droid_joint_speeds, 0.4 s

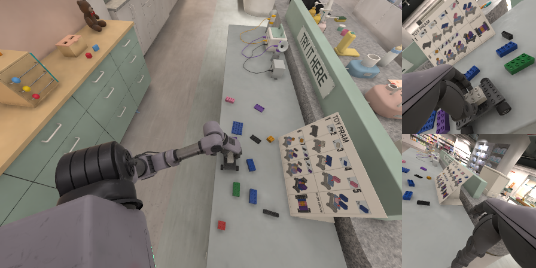R joints -33 81 136 32 -30 52, 411 -302 190, 11 24 -96, 94 30 18, 96, tips 15 -12 123, 26 105 124, 5 106 125, -16 106 122, -40 102 103. L joints -4 23 117 36 -74 -15, 449 305 56, 1 -3 -100, -89 45 -3, 26, tips 15 -26 124, 22 -67 125, 5 -67 125, -12 -42 56, -28 -39 51. Torso joints 520. Base. Head 68 57. Camera 186 65 770, 20 50 -84, 93 -37 0

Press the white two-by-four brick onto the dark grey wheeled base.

[0.06, -0.09, 0.02, 0.10, -0.09, -0.14, 0.00, 0.000, 0.000, 0.000, 0.000, 0.000, 0.000, 0.000, 0.000, 0.000, 0.000, 0.000, 0.000, 0.000, 0.000, 0.000, -0.04, -0.01, -0.03, -0.01, 0.06, -0.03, 0.89, 0.000, 0.000, 0.000, 0.000, 0.000, 0.000, 0.000, 0.000, 0.000, 0.000, 0.000, 0.000, 0.000, 0.000, 0.000, 0.000, 0.000, 0.000, 0.000, 0.00, 0.00]
